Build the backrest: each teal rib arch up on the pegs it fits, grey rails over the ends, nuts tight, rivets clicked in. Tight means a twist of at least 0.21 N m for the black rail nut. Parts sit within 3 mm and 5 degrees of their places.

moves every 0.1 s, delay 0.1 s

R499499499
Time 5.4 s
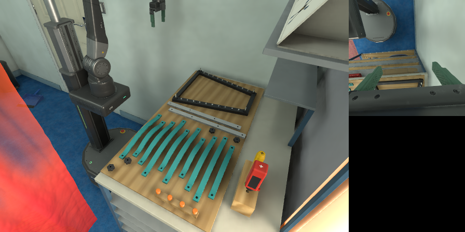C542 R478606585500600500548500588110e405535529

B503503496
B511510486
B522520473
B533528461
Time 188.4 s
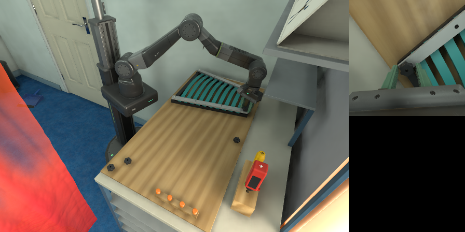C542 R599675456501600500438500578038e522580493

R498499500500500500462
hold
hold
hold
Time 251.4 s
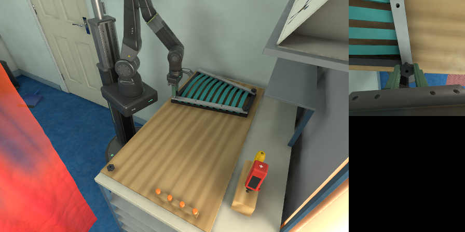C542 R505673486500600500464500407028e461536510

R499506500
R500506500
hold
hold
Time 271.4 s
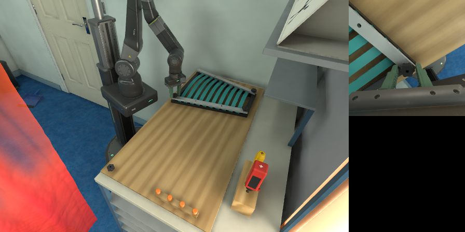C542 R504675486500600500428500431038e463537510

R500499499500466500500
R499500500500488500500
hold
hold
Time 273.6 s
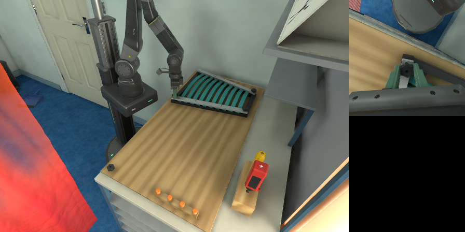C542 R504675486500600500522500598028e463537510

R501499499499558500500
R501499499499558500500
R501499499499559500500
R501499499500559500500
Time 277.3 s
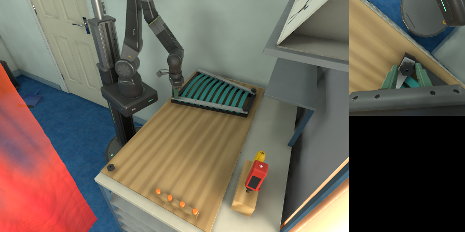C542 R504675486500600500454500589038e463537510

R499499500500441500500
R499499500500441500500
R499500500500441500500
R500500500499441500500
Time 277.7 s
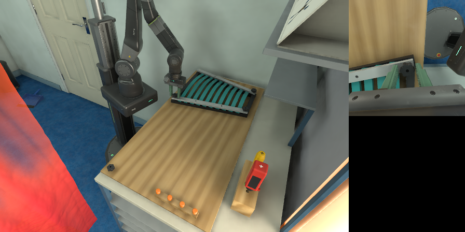C542 R504675486500600500403500522038e463537509

R500500500499441500500
R499500500500442500500
R499500500500442500500
R499499500500445500462
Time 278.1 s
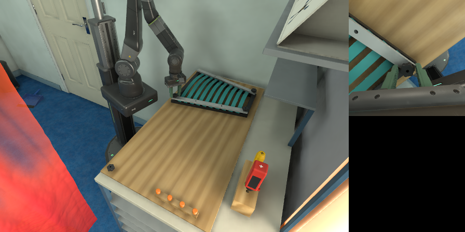C542 R504675486500600500420500440038e463537510

R500499500500465500500
hold
R499500500500498500500
R499500500
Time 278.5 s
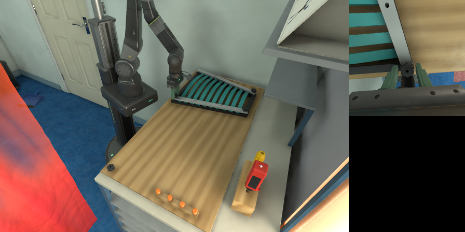C542 R505675486500600500452500412028e463537510

hold
hold
hold
R499500500500523500500
R499500500500546500500
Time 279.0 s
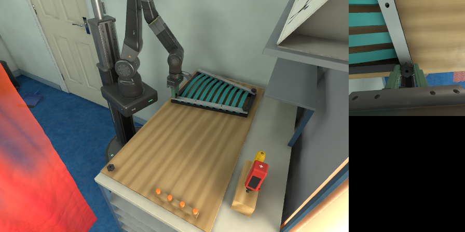C542 R505675486500600500441500419028e463537510

R499500500500554500500
R499500500500554500500
R500500501500555499500
R500500501500555499500
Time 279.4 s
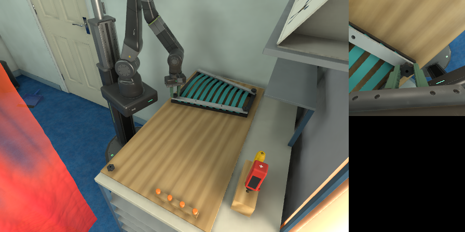C542 R504675486500600500401500487028e463537510

R500500501500554499500
R500500501500554499500
R501500501500555499500
R501500500500555499500
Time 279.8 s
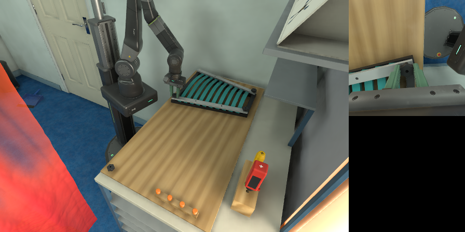C542 R504675486500600500422500563028e463537510

R501500500500555499500
R501500500500555499500
R502500500500554500500
R502500500499554500500
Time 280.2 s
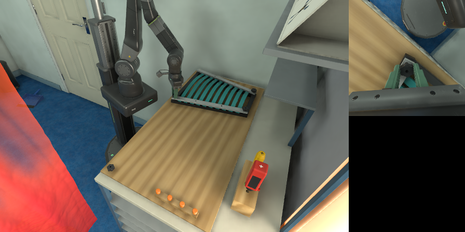C542 R504675486500600500492500600028e463537510

R502500499499555500500
R502500499499555500500
R502500499499554500500
R502499499499554500500
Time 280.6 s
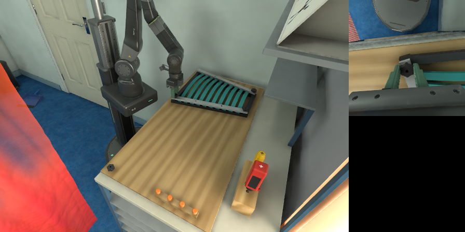C542 R504675486500600500566500575028e463537510

R501499498499555500500
R501499498499553500500
R501499498499542500500
R501499498499532500500
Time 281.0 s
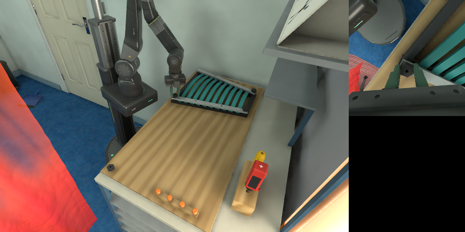C542 R504675486500600501599500511028e463537510

R501499498499527500500
R500499498499524500500
R500499498499518500500
R500499498499513500500
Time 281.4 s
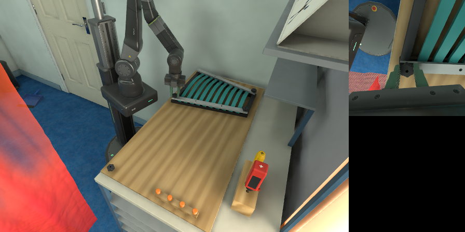C542 R504675486500600500597500477028e463537510

R500499498499510500500
R500499498499509500500
R500499498499509500500
R500499498500509500500
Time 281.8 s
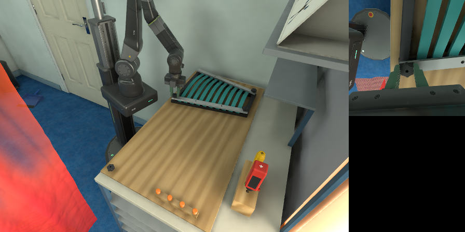C542 R504675486500600500593500464028e463537510

R500499498500509500500
R500499498500509500500
R500499498499509500500
R500499498499509500500
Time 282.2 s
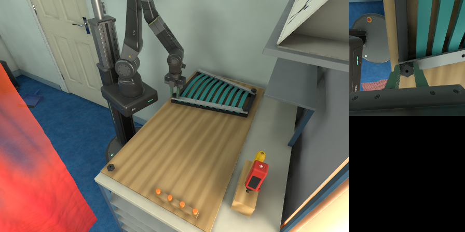C542 R504675486500600500589500454028e463537510

R500499498500510500500
R500499498500509500500
R500499498500506500500
hold
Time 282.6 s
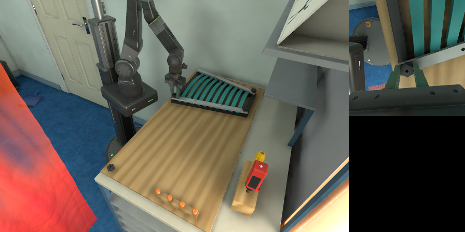C542 R504675486500600500584500445028e463537510

hold
R499500499500500500500
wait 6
R499500500
hold
hold
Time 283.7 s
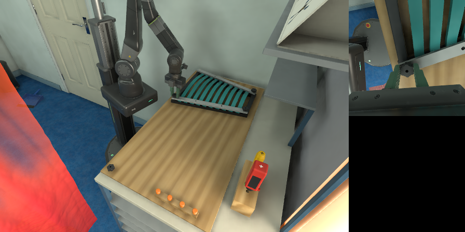C542 R504675486500600500583500445028e463537510

hold
hold
hold
R499500500500500500514
R499500500500500500512
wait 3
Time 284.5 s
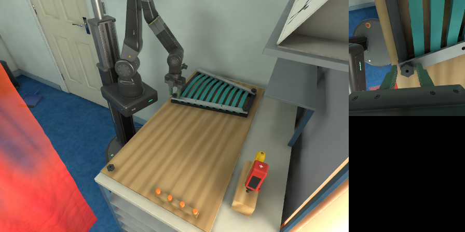C542 R504675486500600500583500444040e463537510

hold
R499493499
R499480497
R493475488500497500500
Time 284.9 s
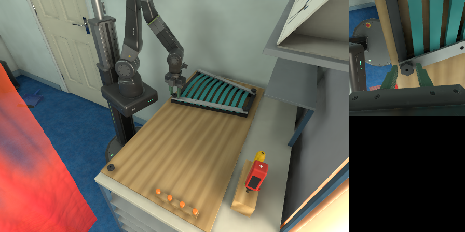C542 R504672486500600500583500445040e459536510

R482484470500491500500
R475494456500487500500
R472499450500487500500
R472500450499487500503
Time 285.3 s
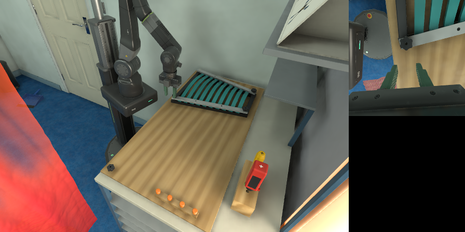C542 R495667470501600501591500458040e453535507

R471501450499486501500
R472500450499486501500
R472500450499486501500
R471500450499486501500
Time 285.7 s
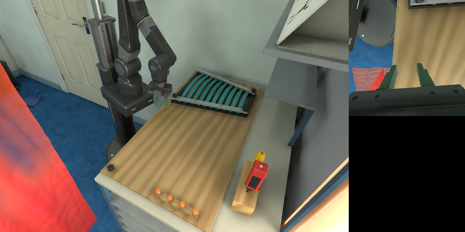C542 R483667449501600501597500478043e453536498

R471501450499486501500
R472501451499486500500
R472500451499486500500
R472500450499486501500
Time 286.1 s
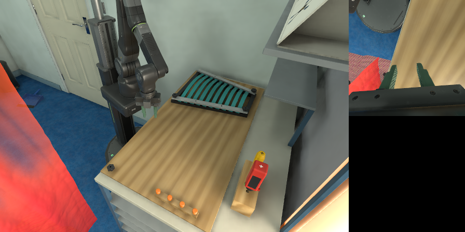C542 R470667428501600501600499498043e453539486

R472500450499486501500
R472500450499487501500
R471500451499487501500
R472501451500486501500
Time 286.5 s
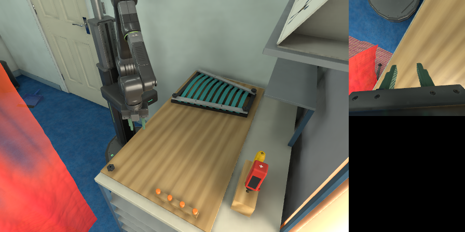C542 R458667406500600500598500518043e451543472

R472500451500486500500
R472500451499487500500
R472500452499487500500
R473500454499487501500
